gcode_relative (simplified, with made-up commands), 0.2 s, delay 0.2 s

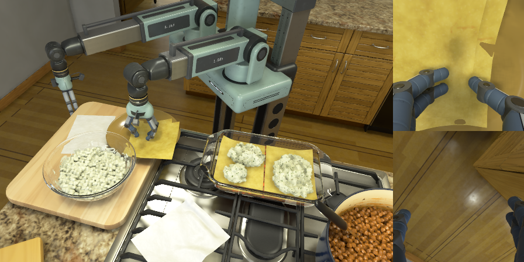R 682 -170 896, 0 0 -100, 0 100 0, 126, tips 0 -75 146, 12 74 147, -12 74 147. L 510 230 970, 0 0 -100, 81 -58 0, 26, tips 0 22 145, 12 -21 146, -12 -21 146. Camera 767 990 1714, -40 -62 -67, -86 50 4

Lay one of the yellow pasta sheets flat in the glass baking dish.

T2 G91 G1 X-13.1 Y0.3 Z0.5 A0.1 B0.0 C-4.8 S26.9
